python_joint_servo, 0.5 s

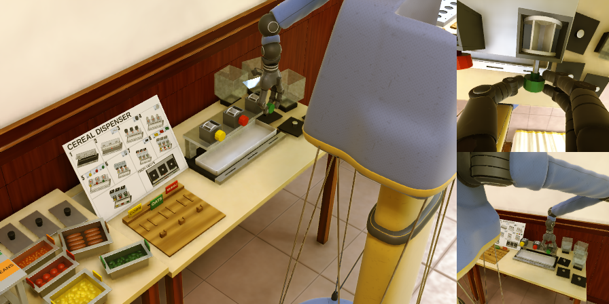R joints 79 52 -114 108 -62 -17 -128, 621 -343 180, 0 -3 -100, 4 -100 3, 32, tips 0 -27 176, 15 27 178, -15 29 178. Torso joints 946. Base. Camera -559 1402 1522, 50 -62 -60, -78 -63 1
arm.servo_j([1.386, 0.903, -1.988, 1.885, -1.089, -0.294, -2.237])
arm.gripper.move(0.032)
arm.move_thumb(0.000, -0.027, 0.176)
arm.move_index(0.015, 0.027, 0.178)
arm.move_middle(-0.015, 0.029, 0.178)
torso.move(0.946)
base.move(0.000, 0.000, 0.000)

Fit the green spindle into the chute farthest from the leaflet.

arm.servo_j([1.388, 0.892, -1.982, 1.858, -1.091, -0.281, -2.249])
arm.gripper.move(0.017)
arm.move_thumb(0.000, -0.008, 0.169)
arm.move_index(0.015, 0.013, 0.173)
arm.move_middle(-0.015, 0.013, 0.173)
